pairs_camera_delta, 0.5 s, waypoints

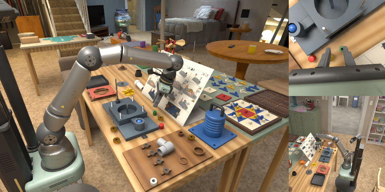R 55 34 913, -36 82 44, 2 -47 88, 31. Base. Camera 542, -1 -88 -47

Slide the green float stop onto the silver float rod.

position x=+10 y=+19 z=+29 rotation rx=+0.1 ry=-1.9 rz=+3.5 | base forward=+0 left=+0 turn_left=+0.0
